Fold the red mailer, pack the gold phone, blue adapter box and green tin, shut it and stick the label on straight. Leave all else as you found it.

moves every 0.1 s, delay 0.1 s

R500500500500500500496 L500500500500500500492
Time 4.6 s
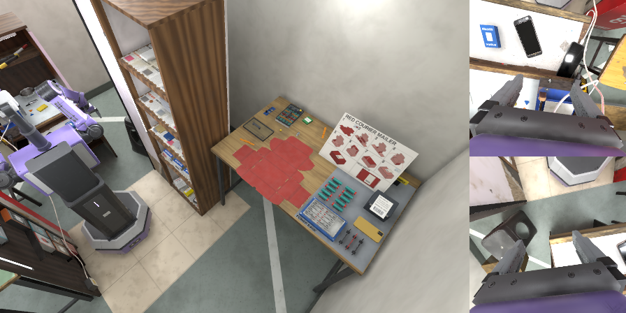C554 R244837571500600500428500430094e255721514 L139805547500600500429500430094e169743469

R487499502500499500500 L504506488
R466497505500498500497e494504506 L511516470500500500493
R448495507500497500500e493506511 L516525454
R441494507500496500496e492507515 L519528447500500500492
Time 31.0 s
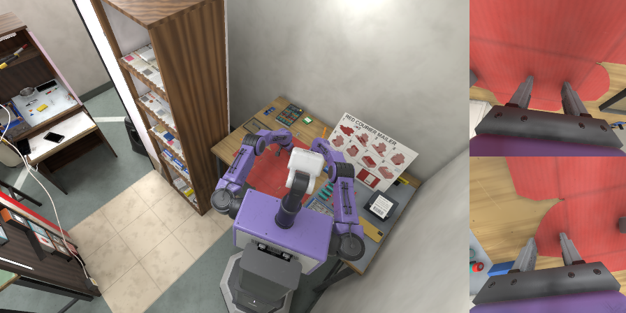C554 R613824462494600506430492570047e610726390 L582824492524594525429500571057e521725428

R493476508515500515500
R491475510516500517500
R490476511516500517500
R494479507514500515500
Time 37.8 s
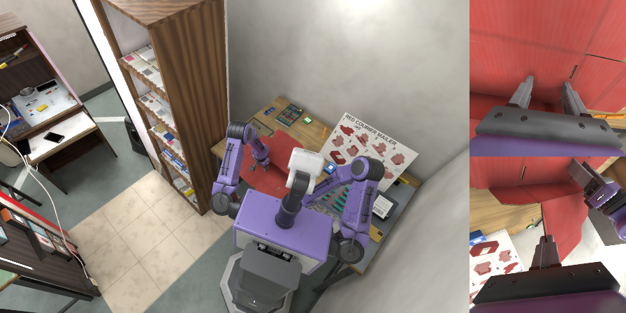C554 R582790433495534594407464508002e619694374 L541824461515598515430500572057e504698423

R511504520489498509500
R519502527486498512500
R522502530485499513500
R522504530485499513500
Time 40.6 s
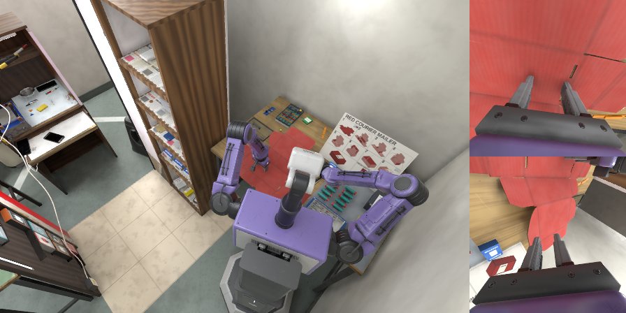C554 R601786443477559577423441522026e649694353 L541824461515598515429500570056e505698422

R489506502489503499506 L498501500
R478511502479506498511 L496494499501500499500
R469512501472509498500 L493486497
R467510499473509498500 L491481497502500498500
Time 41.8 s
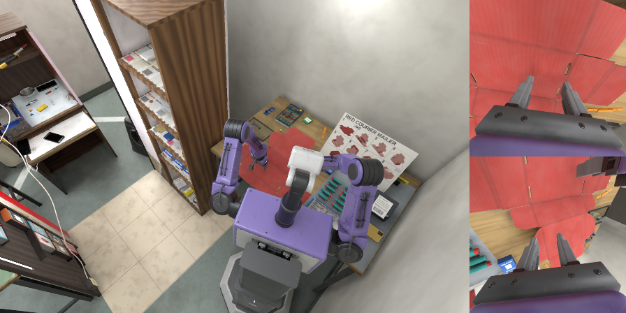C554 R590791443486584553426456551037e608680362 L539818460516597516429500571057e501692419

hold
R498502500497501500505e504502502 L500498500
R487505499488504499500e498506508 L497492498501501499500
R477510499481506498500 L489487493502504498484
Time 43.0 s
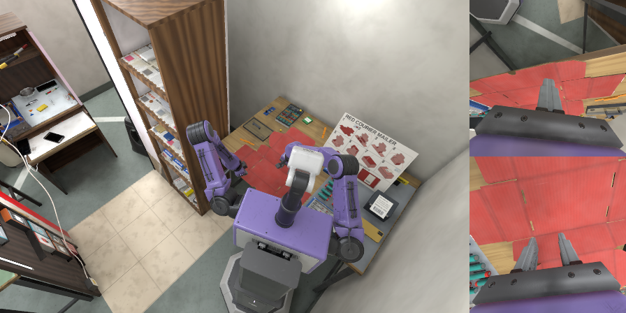C554 R571809445498600507429493570042e601700380 L514815441541589519473492596000e466688412

R492538502494501498500e506543518 L487528477
R498538500e509537513 L499533484e537513534
R502528500e509525508 L505529494500501501500
R503515500e506513504 L507520501
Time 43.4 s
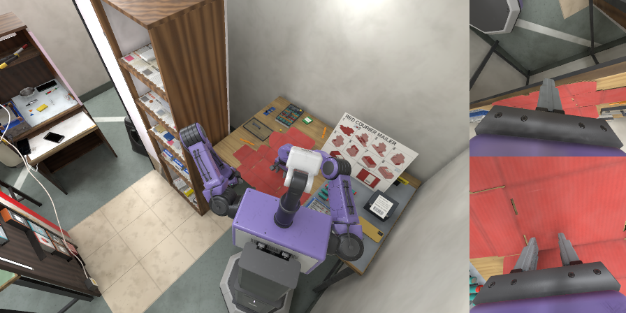C554 R568824446500600499430501571042e604719388 L510826433546587517485489598000e462697418

R500506500e506507502 L504514504
R498504499e506506501 L502512504
R498505499e504506501 L503512505
R500507499e500505501 L505512506
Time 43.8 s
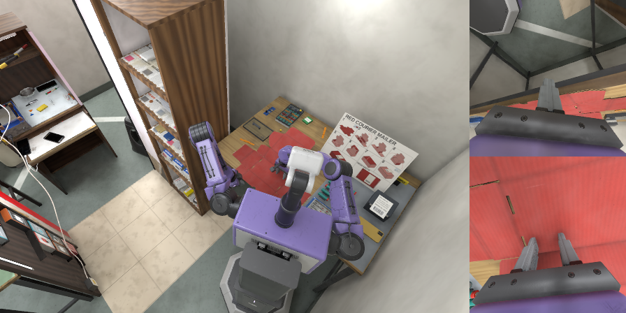C554 R569825446500600500430500571042e606721389 L511830435546587517485489598000e466701423

R500509499 L505512506
R499510499 L503508506
L501494503
L501480502
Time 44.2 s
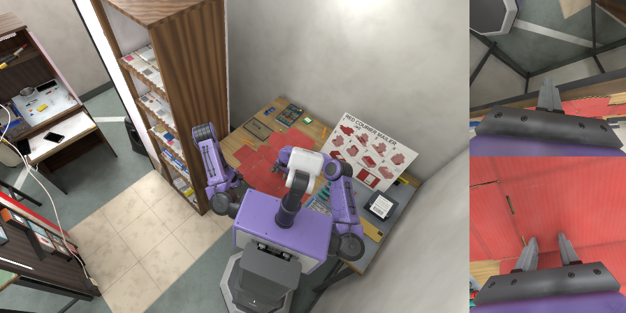C554 R569825446500600500430500571042e605721389 L512833436546587517485489598000e468704425

L502471503
L505470506
L509471511
L512472514
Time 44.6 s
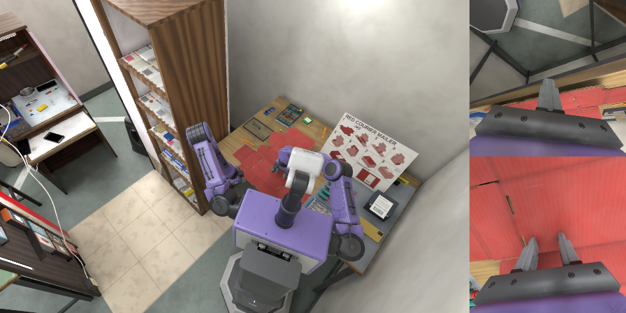C554 R569825446500600500430500571042e605721389 L513823437546587517485489598000e464697419

L516474517
R499510499 L519478520
L522483523
L523489525
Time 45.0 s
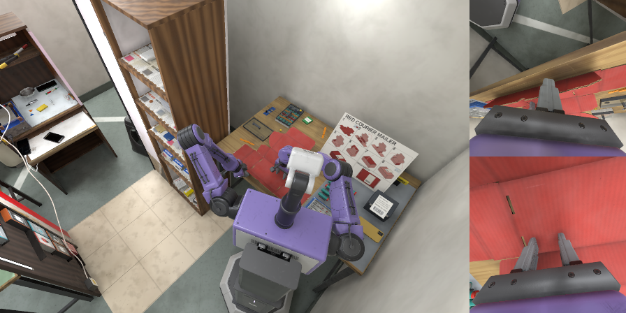C554 R569825446500600501430500571042e605721389 L518814442546587517485489598000e456694412

L524495526
L525501527
L523508526
L521514524
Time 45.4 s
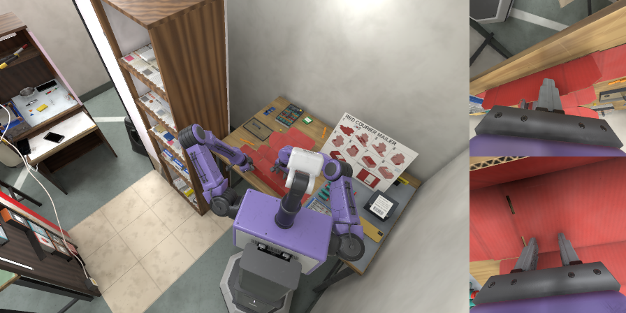C554 R569825446500600500430500571042e605721389 L526812450546587517485489598000e457697415

L519521521
L516524518498500502500
L511523513493500507500
L507519509490499510500
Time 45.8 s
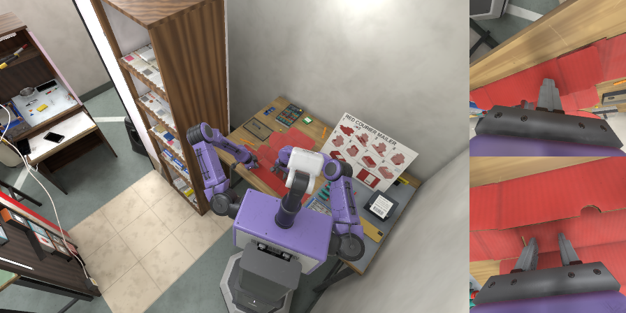C554 R569825446500600500430500571042e605721389 L533818456545588516486490598000e463702422

L505517507492499508500
hold
R499510499 L503514505498500502500
L503513505
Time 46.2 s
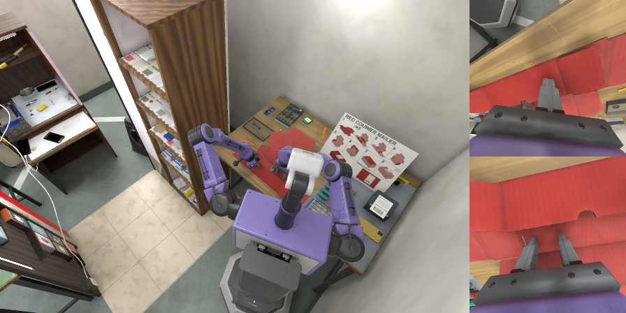C554 R569825446500600501430500571042e605721389 L533819457538592509486496599000e465706425

hold
R500510499
hold
R499510499 L502511504
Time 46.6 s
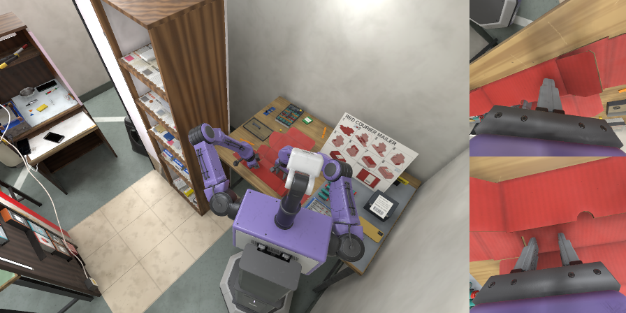C554 R569825446500600501430500571042e605721389 L533820457538592509486496599000e465706425

L501510504
L499502502503500497500
L496492498508500492500
L489478493509500491500
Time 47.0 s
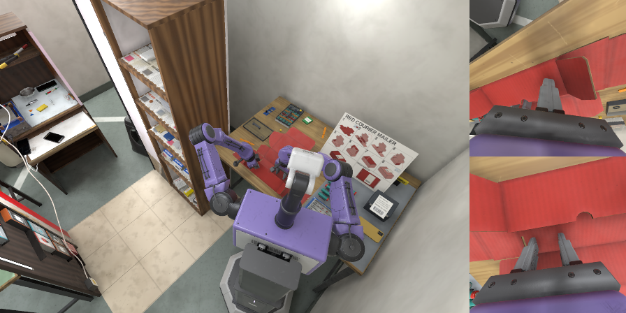C554 R569825446500600500430500571042e605721389 L533819457541590512486493599000e465704424

L481467489
R500510499 L476464491501497498500
L473468497497492501500
L471478503494485504500e484483474
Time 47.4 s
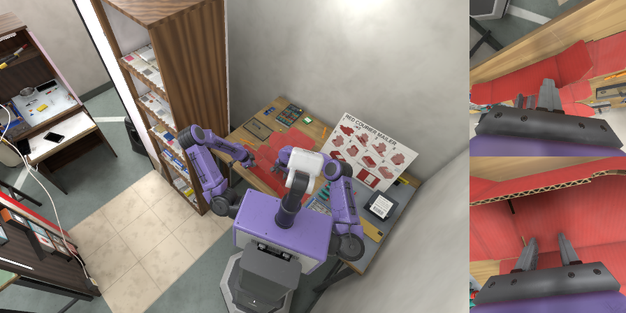C554 R569825446500600500430500571042e605721389 L525806454545587518481489598000e453697413

L470487507492478506500e505477482
L469494508491473508500e519473487
L468496508490470508500e525473490
L469496507490470508500e525477491
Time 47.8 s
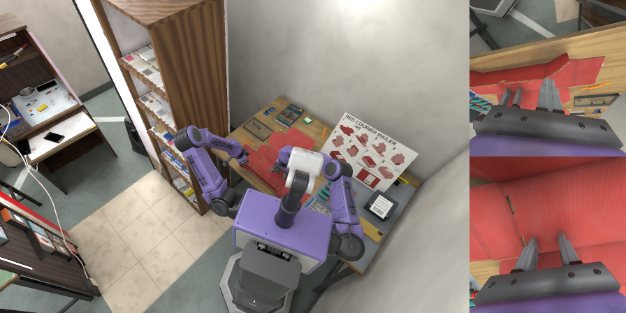C554 R569825446500600500430500571042e605721389 L514802455532593520453497588000e456689407

L470496507490472508500
L477498506493479506500
L486499505496487504500
hold
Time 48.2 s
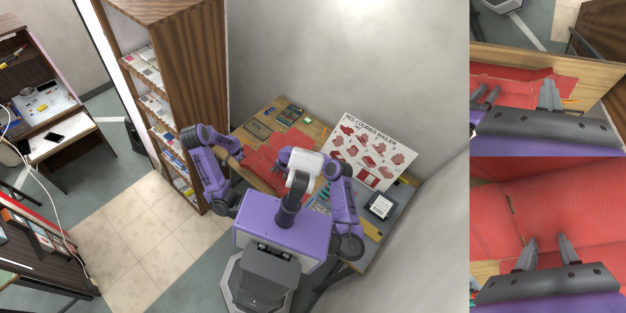C554 R569825446500600500430500571042e605721389 L505801457519596519431500573000e462684405

hold
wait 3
L501502503
L501503503
hold
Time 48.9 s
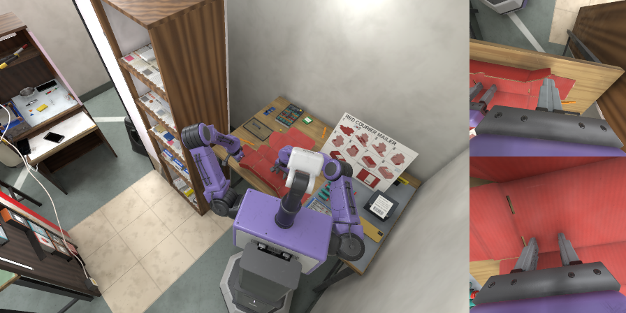C554 R569825446500600500430500571042e605721389 L505801457518596519429499571000e463683405

hold
hold
L501518497499501500500
L501534493
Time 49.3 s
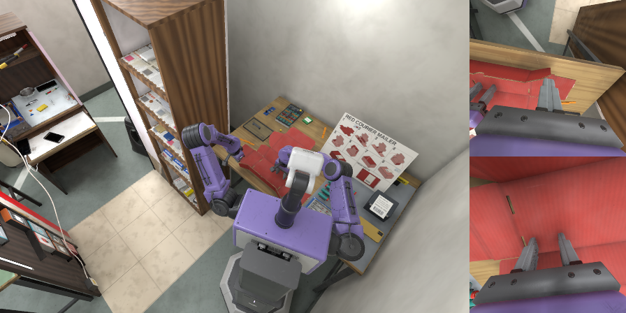C554 R569825446500600500430500571042e605721389 L505801457518596519429499571000e464684406

L504545492
L507541497
L509529508
L510515519
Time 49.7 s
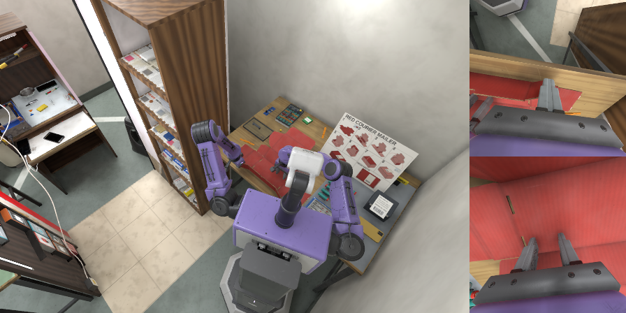C554 R569825446500600500430500571042e605721389 L507816455518597518430500571000e474689416

L512504527
L515498529499501500500
L521498527496501500500
L526500522493501500500
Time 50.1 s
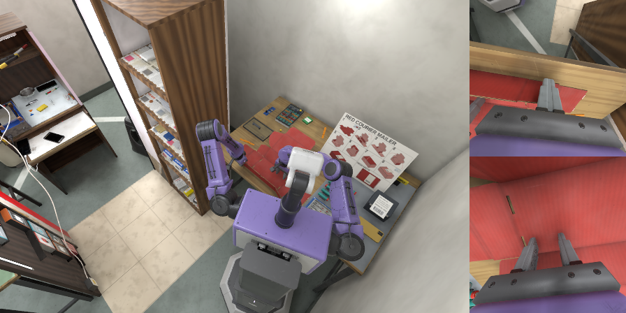C554 R569825446500600500430500571042e605721389 L511817464518597517430500572000e473694420

L530503514490501500500
L532504506489502500500
L533504498489502500500
L533504490488501499500
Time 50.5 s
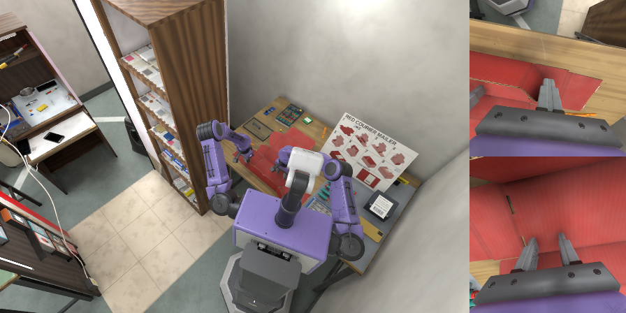C554 R569825446500600500430500571042e605721389 L520818468518598507431507572000e474700424

L530503481489501499500
L524503475490501498500
L516504470493501499500e502500500
L507506469496500499500
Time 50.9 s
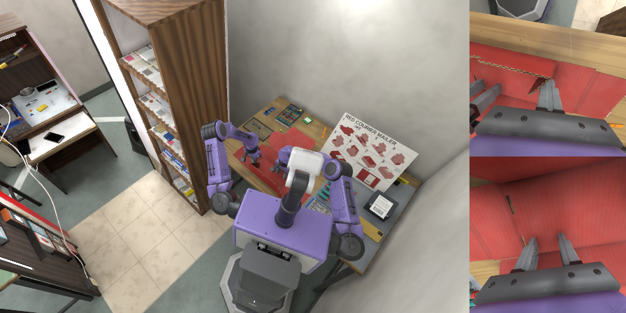C554 R569825446500600500430500571042e605721389 L531818462519598493433518572000e478704427

L501505475
L498504483
L497503490
L498503497
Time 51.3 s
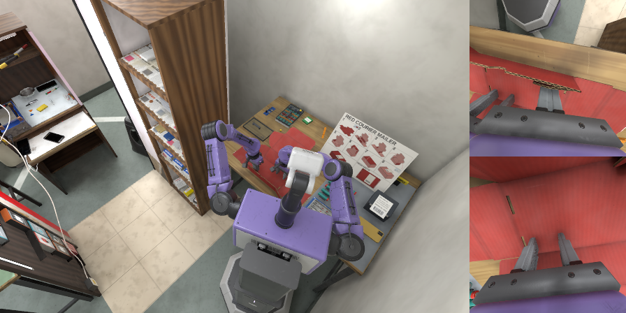C554 R569825446500600500430500571042e605721389 L533820452520598490433521571000e478702426

L499501514
L499497532500500501500
L490496544505499501500
L477497544510499502500
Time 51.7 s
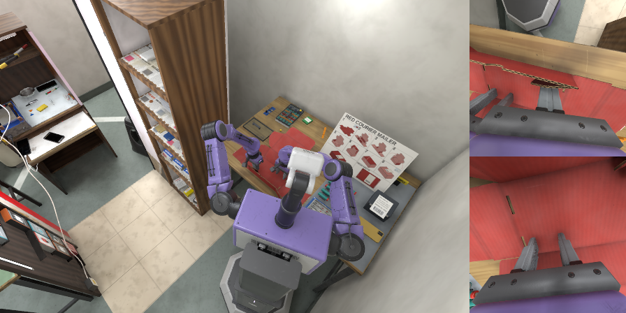C554 R569825446500600500430500571042e605721389 L532819455520598490433520571000e478703427

L468497537513499501500
L468496534515499500500
L485496541514498499500
L504495552512498498500
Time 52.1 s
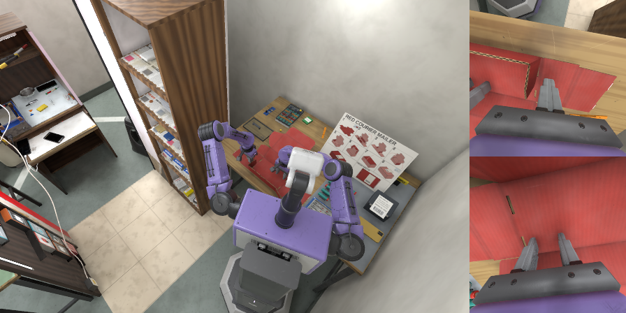C554 R569825446500600500430500571042e605721389 L523818469519598505432510572000e474702425

L519495560511498497500e511517512
L524496560509499497500
L528500552507499498500
L533505544
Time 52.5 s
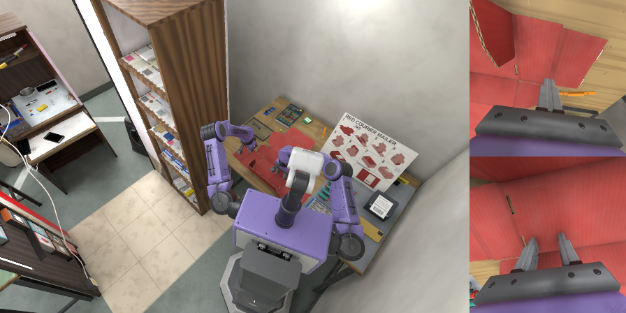C554 R569825446500600500430500571042e605721389 L527815488522596519430501572000e477707429

L537507539501500500500
L538508535
L537509523
L534510509
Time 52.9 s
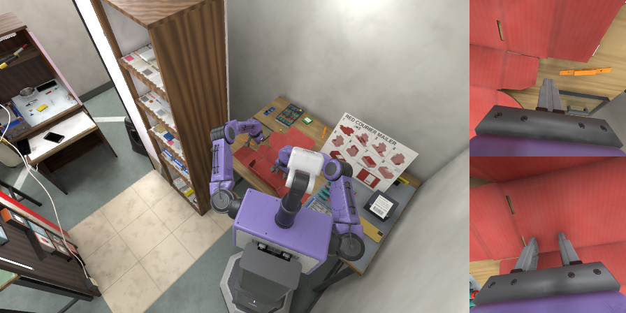C554 R569825446500600500430500571042e605721389 L539817503522595521430500572000e488718434

L522507496
L506501490
L488496488
L477491489
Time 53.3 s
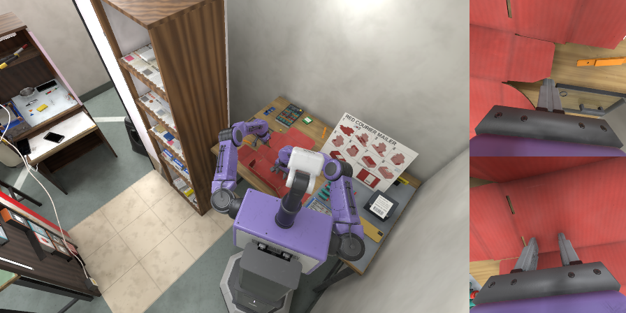C554 R569825446500600500430500571042e605721389 L547818503522595522430500572000e493719434

L475491484499500499500
L478495476498501499500
L484499469496502498500
L489502466495502498500e477487493
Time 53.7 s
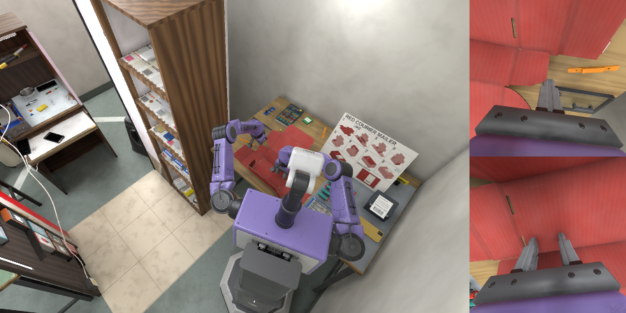C554 R568825446500600500429500571042e605721389 L540814498524595522430500572000e487712432

L496506473495502498500e484494496
hold
hold
L501502501
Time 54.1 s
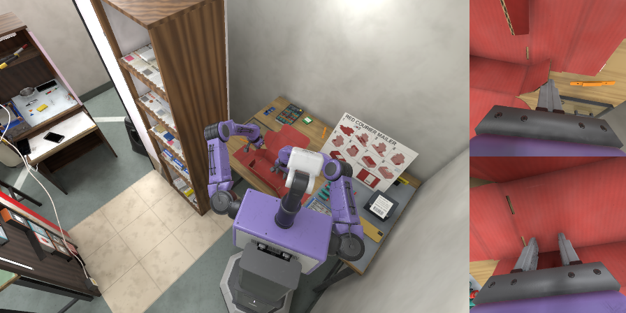C554 R568825446500600500429500571042e605721389 L537814488526595518432505573000e481708430

hold
L501502499
L503501489498500499500
L507501477497501497500
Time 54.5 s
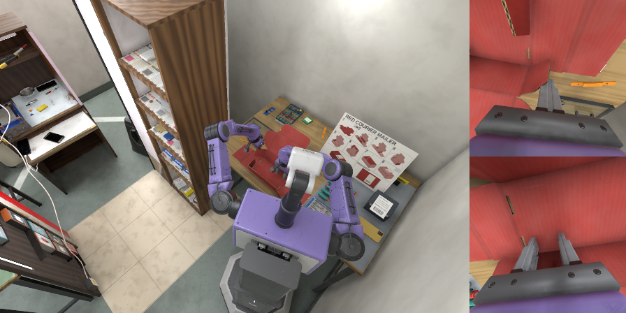C554 R568825446500600500429500571042e605721389 L537814488526595518432505573000e481708430

L512500470495502495500
L518502468494503494500
L524505473494503494500
L528509479494503495500
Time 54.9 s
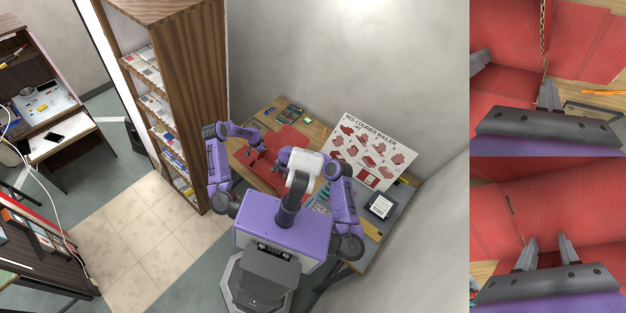C554 R568825446500600500429500571042e605721389 L541813478531594512434512574000e478706429

L531514487
L529518494
L522516500499500499500
L514512502
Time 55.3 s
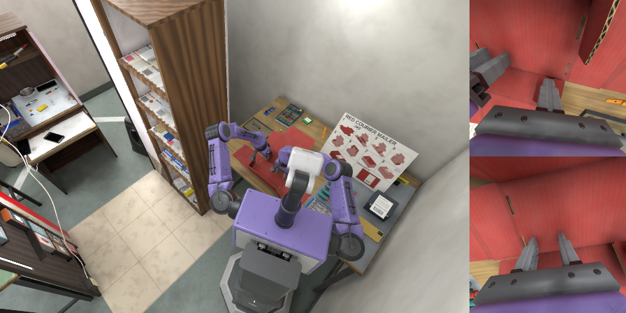C554 R568825446500600500429500571042e605721389 L552818472535593507436519575000e485710431

L507507503
L502504503
L488492503
L473482504500500501500
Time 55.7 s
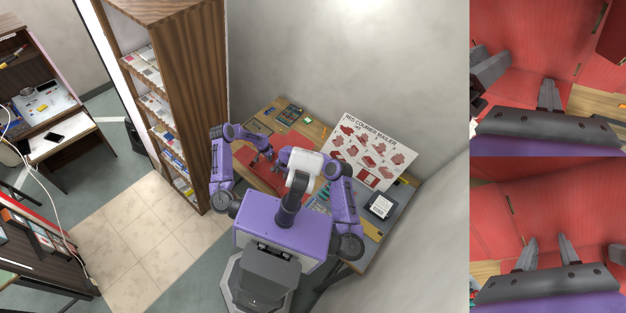C554 R568825446500600500429500571042e605721389 L554820472536593506436520575000e486712432

L462480515503499503500
L460486526505498505500
R500505499 L466489535506497507500e492492495
R500499499 L474485535506497507500e496492495
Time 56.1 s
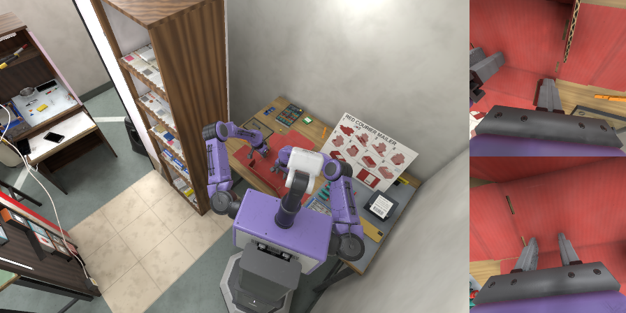C554 R568825446500600500429500571042e605721389 L541813477533594511435514574000e478706429

R500485499 L478469525
R499469496500501500500 L481457509
R494455487503501497500 L491462491497500502500
R489452475505501495494e492450480 L504480477493501503513
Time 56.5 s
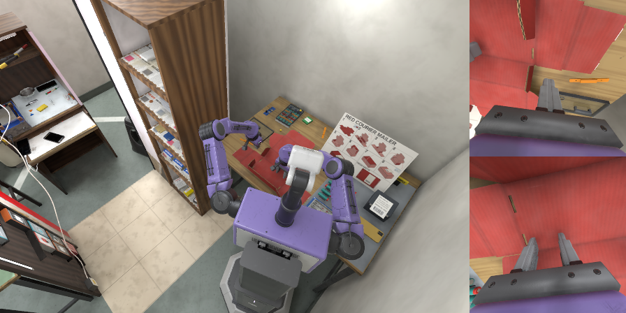C554 R569820446500600500430500571042e606717388 L534804486528595516432508573000e474702426

R488458467507501493500e488448475 L515497468491501505500
R491467462506500493484 L522505463493500508527
R494478458505500494500e491460474 L526508456498499511500
R496486454505499495495e494467475 L526509453502498512500
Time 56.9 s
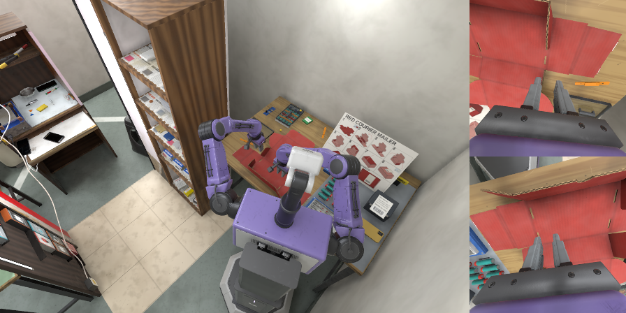C554 R564805436507599508430500572021e602699379 L537800476522597507432510573040e478697423

R495493457505493496500e494475478 L519512463503498509503
R491498462505487497495e491480481 L510516479502499505500
R487501469505482498500e489484484 L502519493
R484503472505480498497e493488488 L499521500
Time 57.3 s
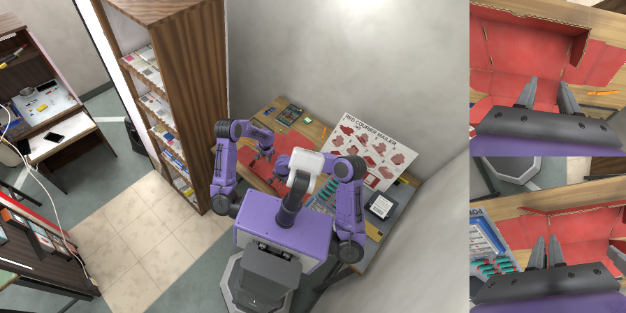C554 R562801419512598517423498564011e598687370 L545805462510599510430499572042e495691419

R484504473505478498500e499492492 L499521501
R485503471506478498494e500494494 L500520500
R486503470506479499500e501496496 L501520499
R486502471505480499500e499496495 L501521500
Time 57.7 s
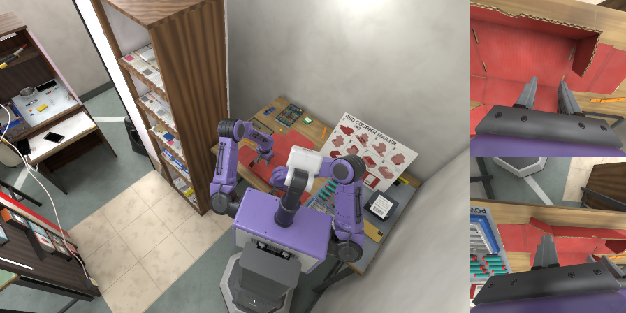C554 R556802409508596526409497541000e597684367 L545812462510599510430500572042e498695422

R488502478504484499500e500498497 L500526500
R491501486503489499500e501499499 L499530501
L499525500
R499501498 L500517500
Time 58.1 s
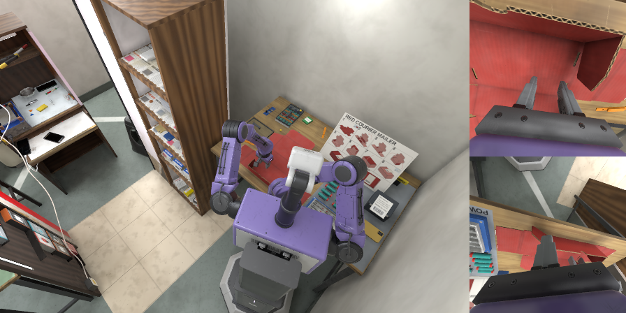C554 R552802401504594533403496523000e597683366 L544822462510599510430500572042e501700425

L501511500
L500509500
R497500503 L497510503
R495501508e505506507 L494510507
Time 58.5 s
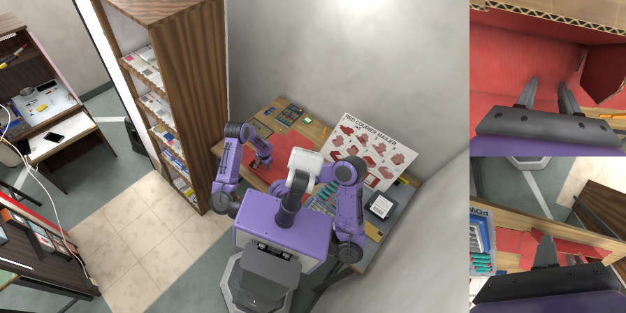C554 R552802400504594533403496522000e597683366 L544824462511599511430500572042e502702426

R493501511 L490510510499500501500
R493501511 L488510513
R494501509 L490510510
L494510506
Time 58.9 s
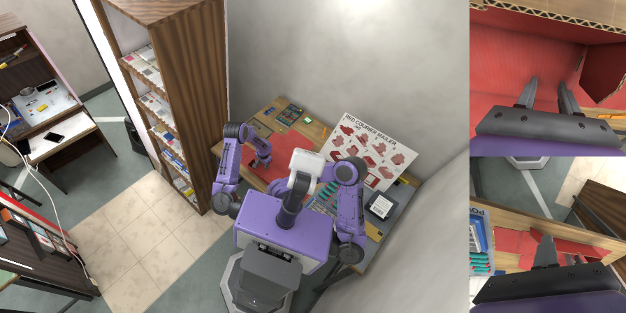C554 R550802402504594533403496523000e598685368 L543824463510599509430500572041e500703427

L497510503
hold
hold
R503518503e503513513
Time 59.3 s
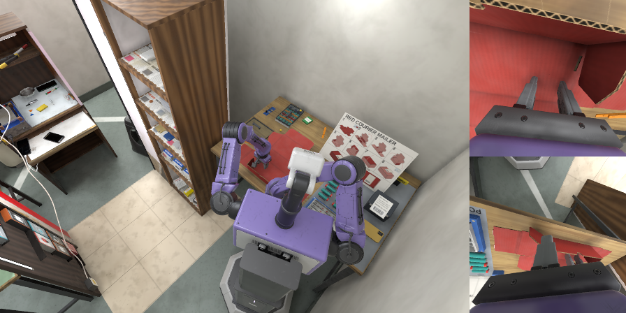C554 R549802403504594533403496523000e598686369 L543824464510599510430500572042e499703427

R507535504499499500500e506527525
R509545507e511538533
R510540511e517539530
R517526512e522526519
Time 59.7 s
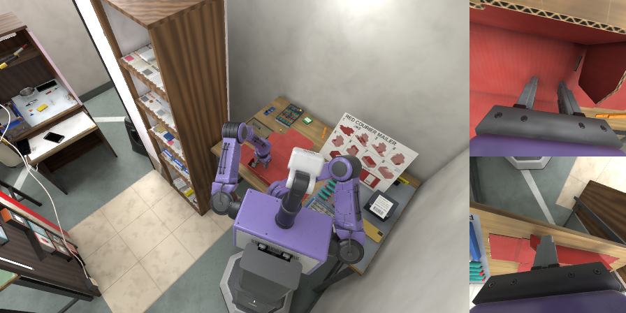C554 R552815405504595532402496522000e601697379 L543824464510599509430500572042e499703427

R525511512
R530499515
R530496518500500501500
R526497524498500502500
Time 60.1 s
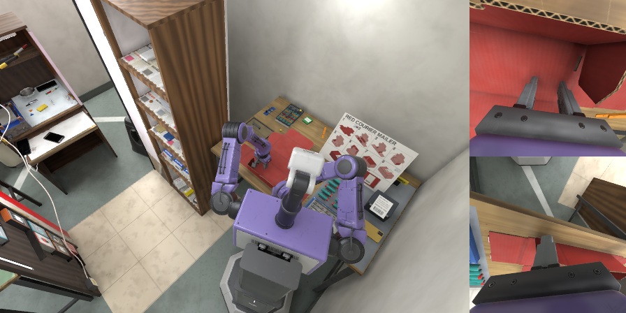C554 R562817409503595532402496522000e610699379 L543824464510599510430500572042e500703427

R521500529496500503500e523502497
R513503533495500504500e521509501
R505504535494500506500
R497504535494500506500
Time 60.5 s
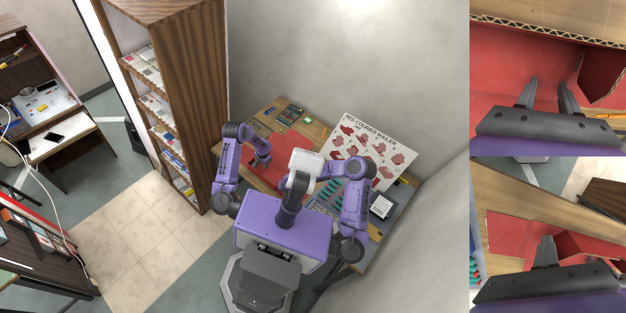C554 R568817418499596528403493522000e617700379 L543824464510599510430500572042e499703427

R489504534494500506500
R481503530495500505500
R474503525495500505500
R469503518e487519511
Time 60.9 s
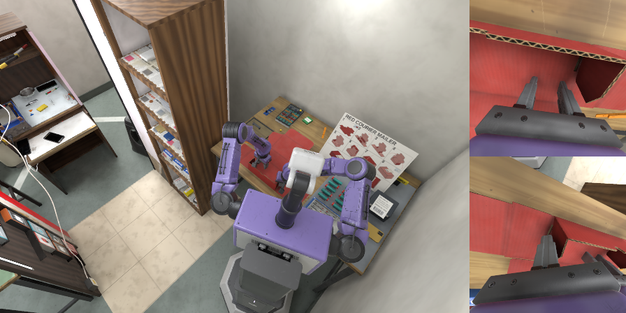C554 R564818429492597521403487522000e621709382 L543824464510599510430500572042e499703427

R467505511e481515510
R473505505e481508507
R481504502e486503504
R489503501e492501502
